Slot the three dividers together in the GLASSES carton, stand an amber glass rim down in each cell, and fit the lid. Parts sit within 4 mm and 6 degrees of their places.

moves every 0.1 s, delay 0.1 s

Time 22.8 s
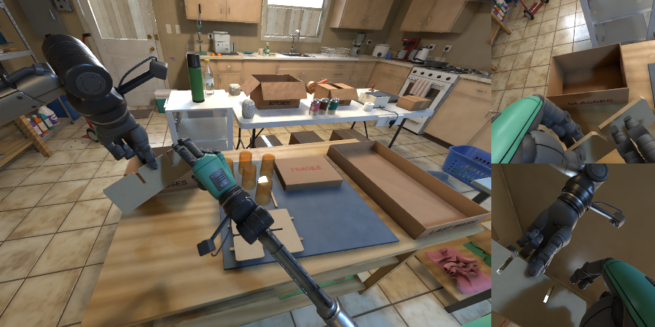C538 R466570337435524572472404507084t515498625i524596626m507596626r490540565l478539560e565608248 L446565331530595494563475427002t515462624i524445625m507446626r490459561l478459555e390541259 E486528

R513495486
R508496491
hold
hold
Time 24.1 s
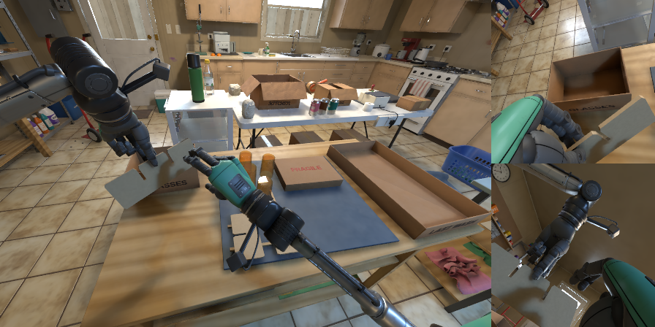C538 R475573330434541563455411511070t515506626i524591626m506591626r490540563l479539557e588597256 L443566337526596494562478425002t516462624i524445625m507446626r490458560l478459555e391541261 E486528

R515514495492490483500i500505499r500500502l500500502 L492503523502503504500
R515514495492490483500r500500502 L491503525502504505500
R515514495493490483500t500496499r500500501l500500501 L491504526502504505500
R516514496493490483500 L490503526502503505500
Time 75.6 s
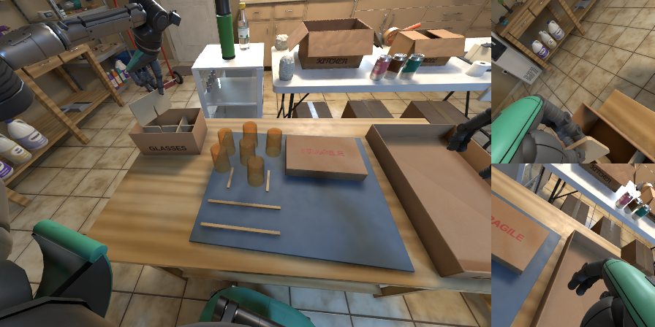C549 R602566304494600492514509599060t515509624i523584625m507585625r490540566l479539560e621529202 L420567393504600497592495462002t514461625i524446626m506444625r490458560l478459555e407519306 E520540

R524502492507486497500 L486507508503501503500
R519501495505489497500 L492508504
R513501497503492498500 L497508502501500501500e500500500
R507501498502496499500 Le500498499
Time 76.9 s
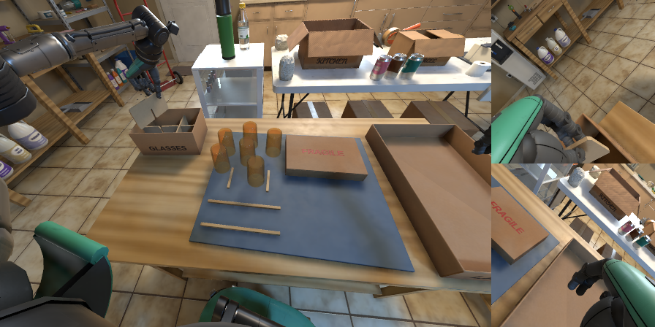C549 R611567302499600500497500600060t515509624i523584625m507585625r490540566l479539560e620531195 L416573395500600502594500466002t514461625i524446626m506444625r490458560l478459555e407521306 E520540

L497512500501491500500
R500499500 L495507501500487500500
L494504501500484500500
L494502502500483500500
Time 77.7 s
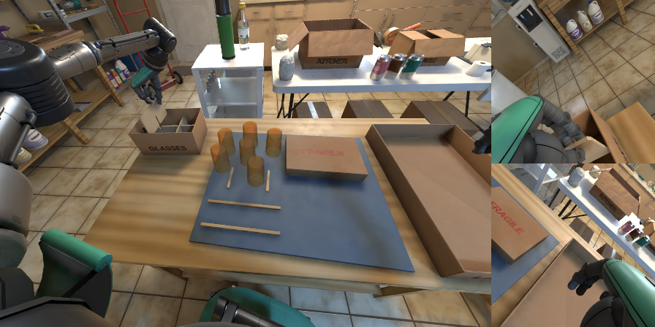C549 R611567302500600500497500600060t515509624i523584625m507585625r490540566l479539560e620531195 L413579396500600503600500499002t514461625i524446626m506444625r490458560l478459555e417525312 E520540

L499500500
hold
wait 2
L500501500
L500503500500499501500
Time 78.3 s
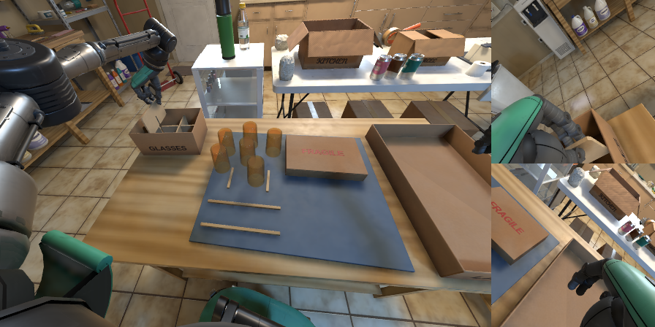C549 R611567302499600500497500600060t515509624i523584625m507585625r490540566l479539560e621531195 L413579396499600503600501501002t514461625i524446626m506444625r490458560l478459555e418525312 E520540

L499504500
L500505500
L500505500
L500505500
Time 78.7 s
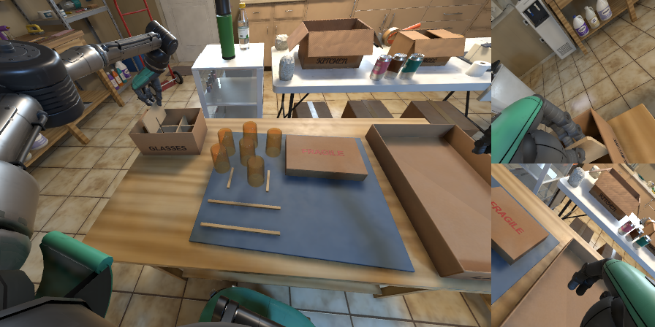C549 R611567302499600500497500600060t515509624i523584625m507585625r490540566l479539560e620531195 L413581396498600503600501502002t514461625i524446626m506444625r490458560l478459555e419526312 E520540

L500505500
L500505499t500493498i499503499m500502500
L500506499
L500506500
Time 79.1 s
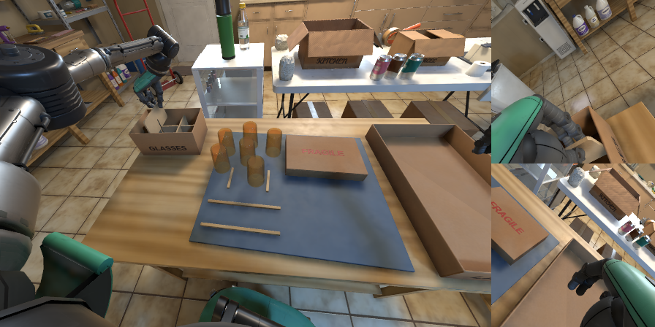C549 R611567302499600500497500600060t515509624i523584625m507585625r490540566l479539560e621531195 L413583396499600503600501502002t514461625i524446626m506444625r490458560l478459555e419527312 E520540

L500506500
L500505500
L500505500t501493498m500504498
L500505500
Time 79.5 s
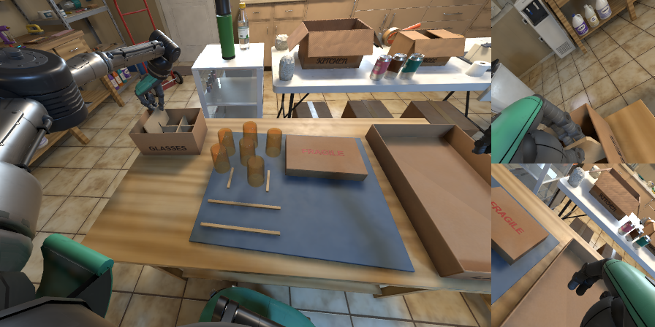C549 R611567302499600500497500600060t515509624i523584625m507585625r490540566l479539560e620531195 L413586396499600503600501502002t514461625i524446626m506444626r490458560l478459555e419528312 E520540

L500505500e503498501
L500505500e503499501
L500505500
L500506499
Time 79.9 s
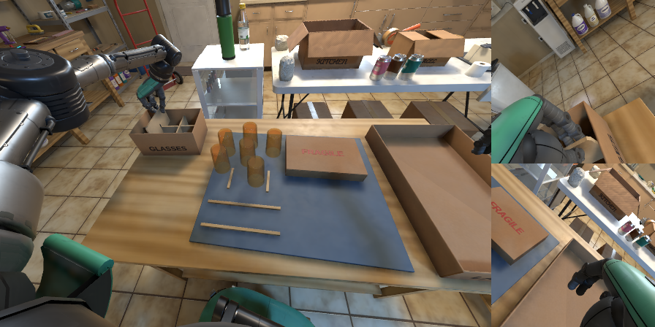C549 R611567302499600500497500600060t515509624i523584625m507585625r490540566l479539560e621531195 L413588397499600503600501502001t514461625i524446626m506444625r490458560l478459555e420529313 E520540

L500506499
L500505500
L500505500
L500505500
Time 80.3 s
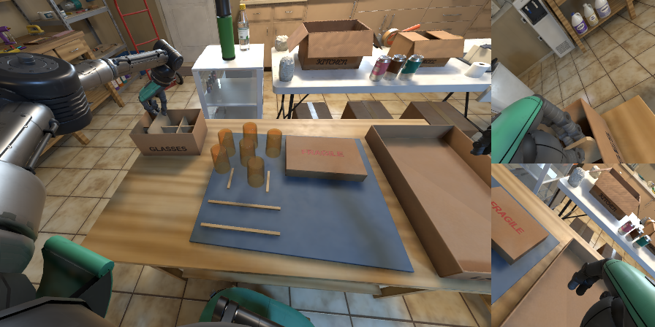C549 R611568302499600500497500600060t515509624i523584625m507585625r490540566l479539560e621531195 L413591396499600503600501502001t514461625i524446626m506444625r490458560l478459555e420530313 E520540

L500505500
L500506500
L500505500
hold
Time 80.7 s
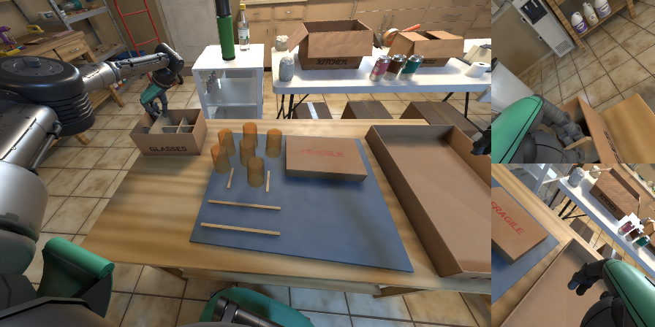C549 R611568302499600500497500600060t515509624i523584625m507585625r490540566l479539560e621531195 L413593397499600503600501502001t514461625i524446626m506444625r490458560l478459555e420531313 E520540

hold
hold
hold
L500503500
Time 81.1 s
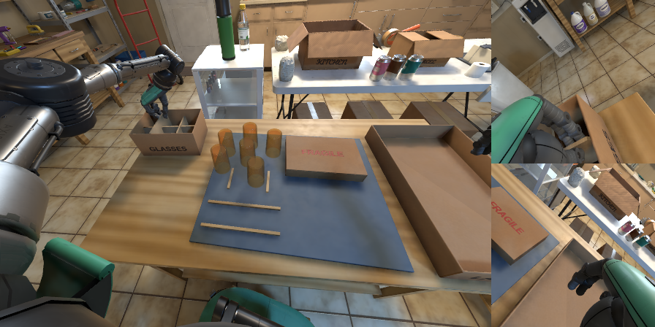C549 R611568302499600500497500600060t515509624i523584625m507585625r490540566l479539560e621531195 L413594397499600503600501502001t514461625i524446626m506444625r490458560l478459555e420531313 E520540

L499508500
L499512499t502493498
L499512499
L499512500
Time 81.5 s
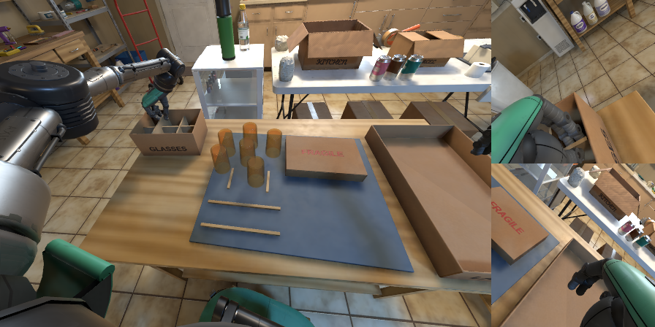C549 R611568302499600500497500600060t515509624i523584625m507585625r490540566l479539560e620531195 L413596397499600503600501502001t514461625i524446626m506444625r490458560l478459555e421533313 E520540

L499510501
L500506500
hold
hold
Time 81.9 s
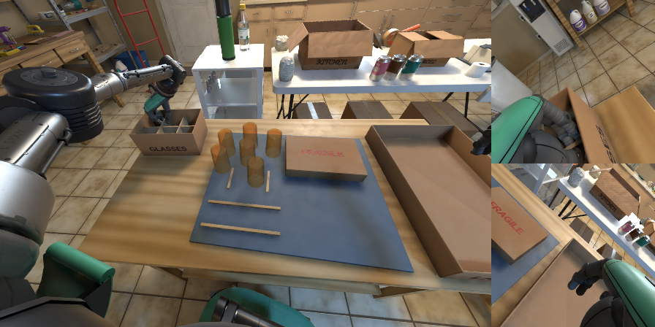C549 R611568302499600500497500600060t515509624i523584625m507585625r490540566l479539560e620531195 L413600397499600503600501502001t515461625i524445626m506444625r490458560l478459555e421535314 E520540

hold
Lt501496499i500502499m500501499
Lt500501500i500500501m500501500
L500501500i500499500m500499500
Lt500502500i500498500m500498500
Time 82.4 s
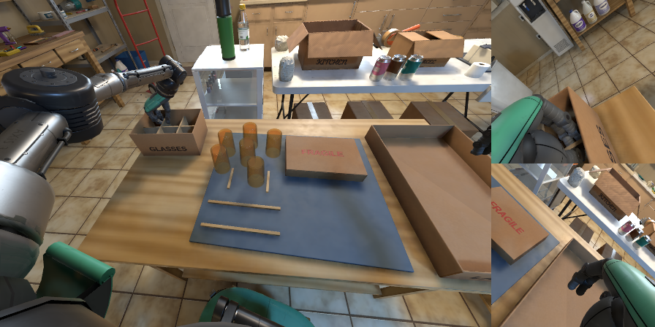C549 R611568302499600500497500600060t515509624i523584625m507585625r490540566l479539560e620531195 L413600397499600503600501502003t515462625i524444627m507444625r490458560l478459555e421535314 E520540

Lt500502500i500497499m500497500
Lt500503500i500497500m500497500
Lt500506499i500494499m500494500r500500502l500500501
Lm500496500r500502503l500501503
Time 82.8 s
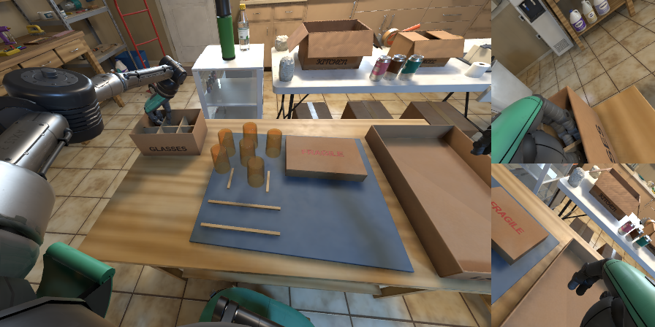C549 R611568302499600500497500600060t515509624i523584625m507585625r490540566l479539560e621531195 L413601397499600503600501502009t514465625i524442626m507441625r490458560l478459555e422535314 E520540

Lr500501504l501502503
Lt501501500r500501503l501501503
L500496500i499500500
L500490500r500500502
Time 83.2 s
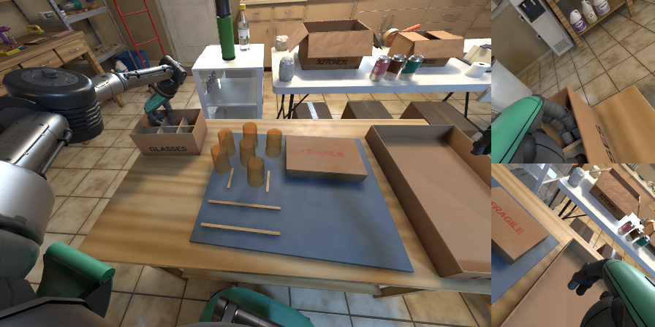C549 R611568302499600500497500600060t515509624i523584625m507585625r490540566l479539560e621531195 L413600397499600503600501502017t515469624i524437625m507437625r490460564l479461559e422535314 E520540

L500480500l500500501
L500472499
L500467500
L499469500
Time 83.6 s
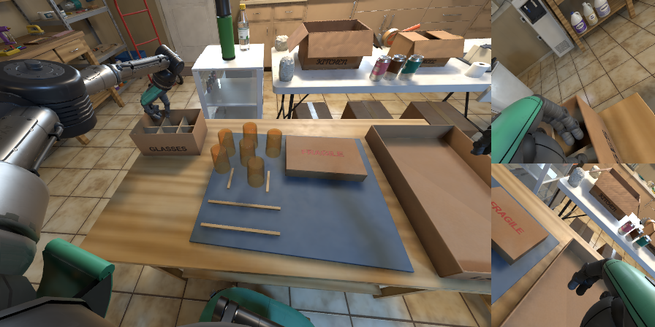C549 R611568302499600500497500600060t515509624i523584625m507585625r490540566l479539560e621531195 L413592397499600503600501502017t515469624i523438625m507437625r490460566l478461560e420532313 E520540

L500474500e500486500
L500481500
L500488500
hold
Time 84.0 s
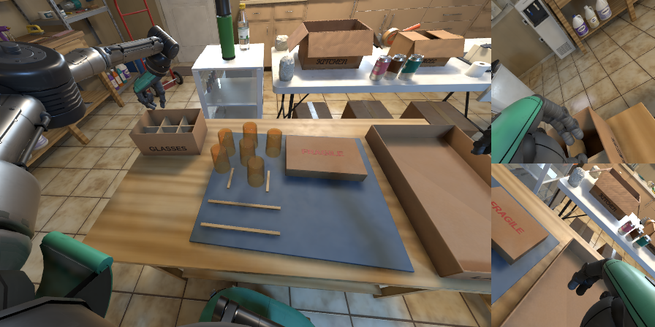C549 R611567302499600500497500600060t515509624i523584625m507585625r490540566l479539560e620531195 L413582397499600503600501502017t515469624i523438625m507437625r490460566l478461560e419526313 E520540

hold
hold
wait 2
L500499499t499504501i500494502m499504498
Lt499517502i498479503m499515486
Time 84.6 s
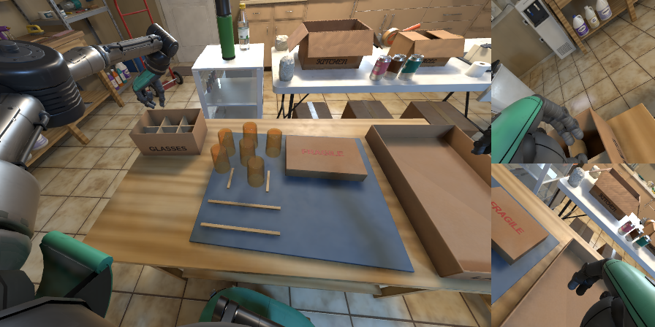C549 R611567302499600500497500600060t515509624i523584625m507585625r490540566l479539560e620531195 L412582397499600503600501502018t515470624i523436626m506438625r490460566l478461560e419526312 E520540

Lt499532501i496467501m499518469
Lt501535498i493466497m500513458
Lt501527497i494477496
Li496489497m501501485
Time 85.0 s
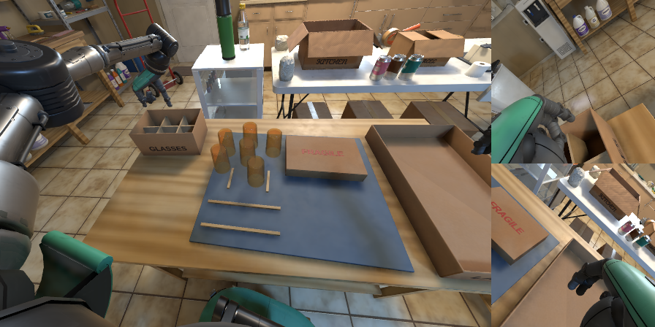C549 R611567302499600500497500600060t515509624i523584625m507585625r490540566l479539560e621531195 L412581396499600503600501502064t515506624i517397625m506457582r490460566l478461560e419526312 E520540

Lm500501494
Lm500500495
L501500500t500493501i500502501
L508500496501502499500t500487501i499508501
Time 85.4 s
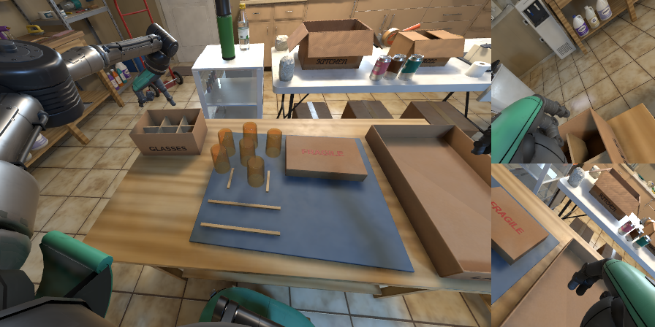C549 R611567302499600500497500600060t515509624i523584625m507585625r490540566l479539560e621531195 L412581396499600503600501502071t515512623i516394624m506457575r490460566l478461560e419526312 E520540

L517500491502504499500t500485501i500511502
L529499484505507498500t500487500i500512500
L539499479507509498500t500494500
L547499475508511497500t500495500i500503498
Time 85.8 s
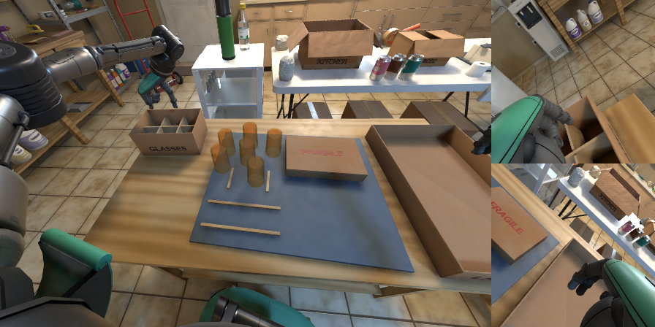C549 R611567302499600500497500600060t515509624i523584625m507585625r490540566l479539560e621531195 L423581391501600509600500493045t515494624i515411626m506457574r490460566l478461560e411524309 E520540

L551500474508512497500i500501499e484494490
L552500473508512497500
L552500473508512497500t500495500i500505500m500500498r500500499l501500499
L552501472508512497500t500499500i500503500m500499500r501500500l501500500
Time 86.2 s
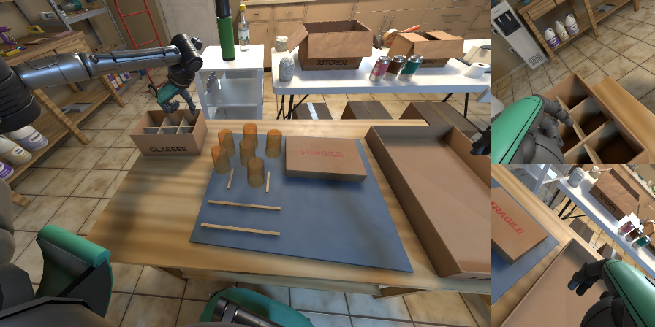C549 R611568302499600500497500600060t515509624i523584625m507585625r490540566l479539560e621531195 L441582382506598519598498479042t515491624i515412625m506457574r490460566l478461560e406523306 E520540

L551500473508512497500t500498500i500503500e500499500
L550501474508512497500t500502500m500500501r500500501e504496502
L549501475507512497500
L543504477507511497500
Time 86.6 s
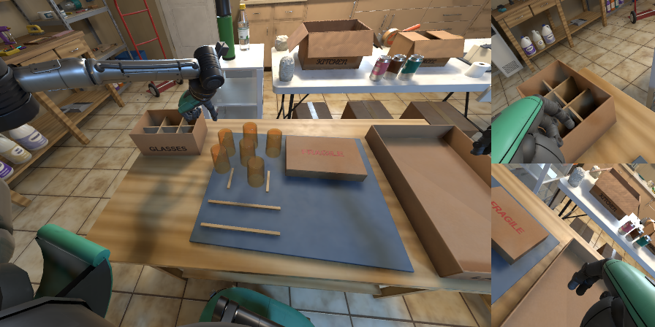C549 R611567302499600500497500600060t515509624i523584625m507585625r490540566l479539560e621531195 L464582371514594530592498461040t515490624i515415625m506456574r490460566l479461560e407522306 E520540

L534507481506509497500
L522511488504507498500
L512511494503505499500
L504509498
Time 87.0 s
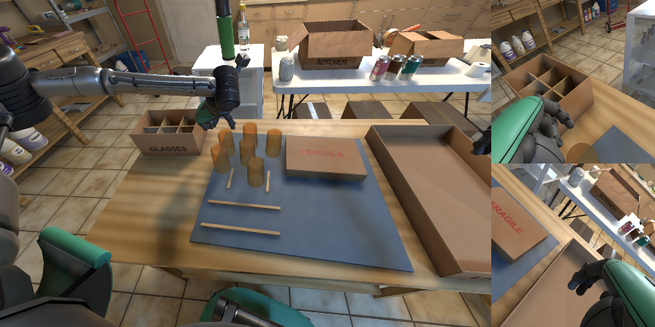C549 R611568302499600500497500600060t515509624i523584625m507585625r490540566l479539560e620531195 L474585365520592534588499452040t515491624i515415625m506456574r490460566l479461560e410524308 E520540

hold
hold
hold
L499504500
L498510499
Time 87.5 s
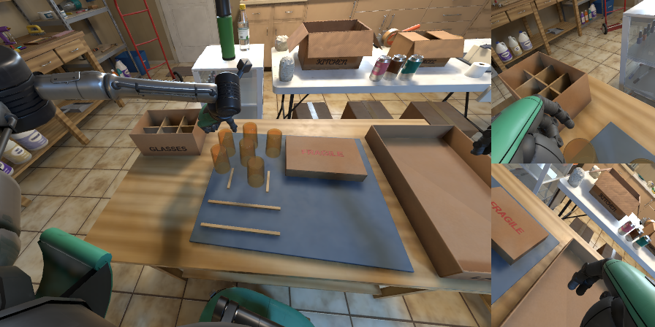C549 R611568302499600500497500600060t515509624i523584625m507585625r490540566l479539560e621531195 L475586365520591535587499451040t515491624i515415625m506456574r490460566l479461560e410524308 E520540

L498515499e501502501
L499515499
L500513500
L500510499
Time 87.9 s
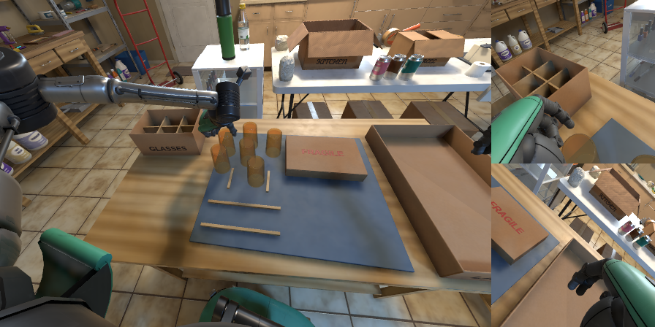C549 R611567302499600500497500600060t515509624i523584625m507585625r490540566l479539560e621531195 L475592365520591535587499451040t515491624i515415625m506456574r490460566l479461560e410526308 E520540

L499506500
hold
L500500500
Lt500498500i500503500
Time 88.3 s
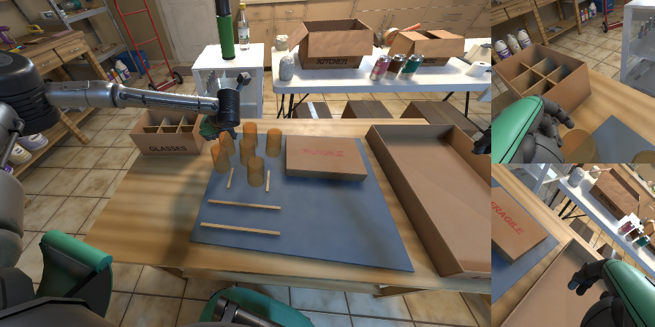C549 R611567302499600500497500600060t515509624i523584625m507585625r490540566l479539560e621531195 L474594365520591535587499451040t515491624i515415625m506456574r490460566l479461560e410526309 E520540

Lt500496500i500506500
Lt500496500
Lt500496500i500505500
Lt500497500i500505500
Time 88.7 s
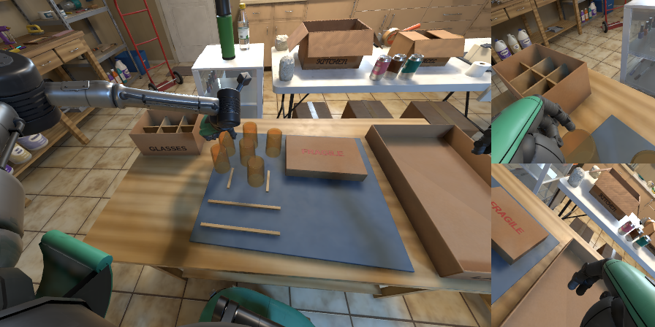C549 R611567302499600500497500600060t515509624i523584625m507585625r490540566l479539560e620531195 L475594365520591535587499451034t515487624i515421625m506456574r490460566l479461560e411526309 E520540

Lt500497500i500505500
Lt500496500i500504500
Lt500499500i500501500
Lt500495499i500505499m500500499r500500499l500500499
Lt501490499i501509499m500500497r500500497l500500497
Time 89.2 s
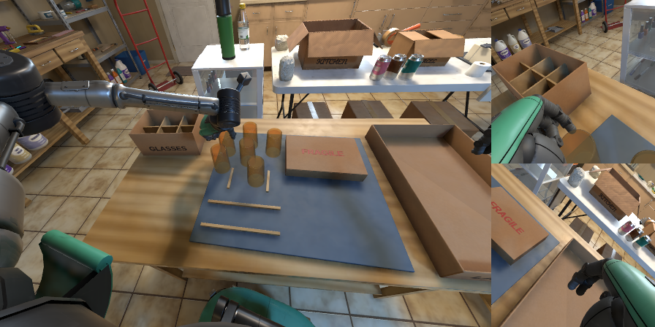C549 R611567302499600500497500600060t515509624i523584625m507585625r490540566l479539560e620531195 L475594365520591535587499451030t515485624i515425625m506456574r490460566l479461559e411526309 E520540

hold
Lt501489499i501510499m500500497r500500497l501500497
Lm500500497r500500497l501499497
Li500511498m500500497r500500497
Lm500500497r500500497l500500498
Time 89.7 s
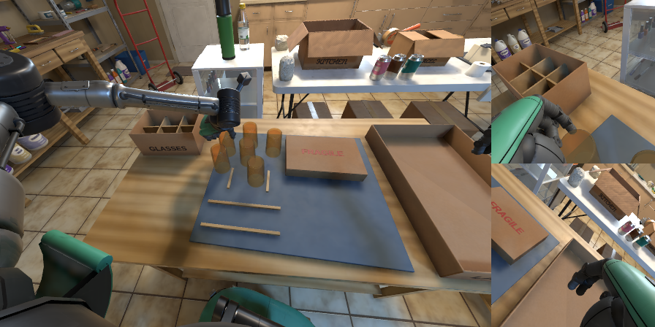C549 R611567302499600500497500600060t515509624i523584625m507585625r490540566l479539560e620531195 L475594365520591535587499451028t515484624i516425625m506456569r490460562l479460555e411526309 E520540

Lm500500497r500500497l500500498
L499495500
L499487500m500500497r500499498l500499498
L499474501
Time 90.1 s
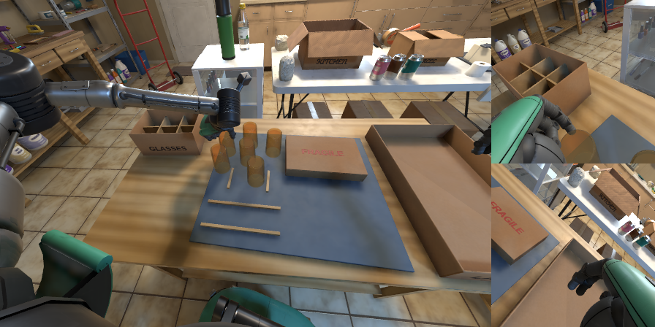C549 R611567302499600500497500600060t515509624i523584625m507585625r490540566l479539560e620531195 L474593365520592535587499451028t515484624i514425625m506456566r490460558l479460553e410526308 E520540

L497462502500501500500
L493453505500504500500t500489499m500499498r499499499l500499499e487484490
L487448510500506500500e481484486
L480450516500508500500e479488484
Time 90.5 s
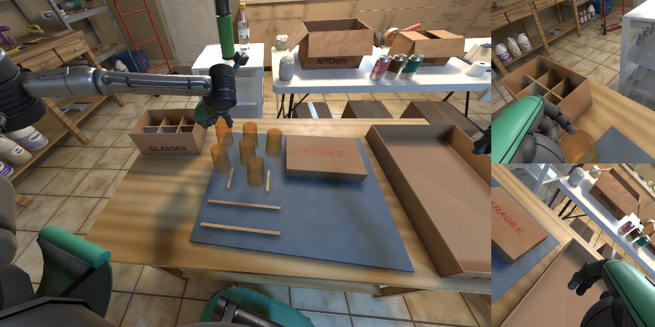C549 R611567302499600500497500600060t515509624i523584625m507585625r490540566l479539560e620531195 L473578366522591534585499448029t515484625i514426625m506456563r490459557l478459552e405520305 E520540

L472456521500509500500r500499499e478494482
L465465527500509500500e476499481
L459479531500509500500e479504483
L455490535501508500500e480506483
